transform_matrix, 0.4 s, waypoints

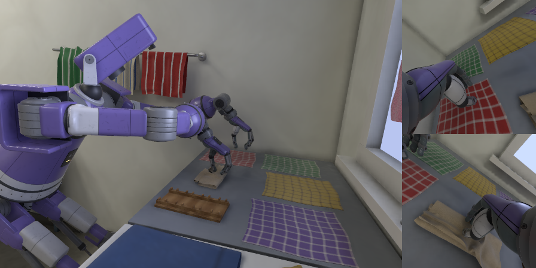R 567 160 808, 0 5 -100, 99 -16 -1, 18, tips 15 30 124, 21 63 126, 4 63 125, -12 64 121. L 655 354 863, 0 0 -100, -100 -2 0, 30, tips 15 -24 124, 21 -69 126, 4 -69 125, -13 -69 122. Base. Camera 593 -818 1157, -11 97 -21, 99 12 6
right matrix: 0.157 0.988 -0.001 0.567 0.986 -0.157 0.050 0.160 0.049 -0.009 -0.999 0.808; gripper: 0.018; thumb: 0.015 0.030 0.124; index: 0.021 0.063 0.126; middle: 0.004 0.063 0.125; ring: -0.012 0.064 0.121
left matrix: 0.016 -1.000 0.002 0.655 -1.000 -0.016 0.001 0.354 -0.001 -0.002 -1.000 0.863; gripper: 0.030; thumb: 0.015 -0.024 0.124; index: 0.021 -0.069 0.126; middle: 0.004 -0.069 0.125; ring: -0.013 -0.069 0.122
base: 0.000 0.000 0.000

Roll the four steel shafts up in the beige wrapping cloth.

right matrix: 0.157 0.988 -0.001 0.580 0.986 -0.157 0.050 0.158 0.050 -0.009 -0.999 0.807; thumb: 0.015 0.030 0.125; index: 0.021 0.062 0.125; middle: 0.004 0.064 0.125
left middle: 0.004 -0.070 0.125; ring: -0.013 -0.070 0.122
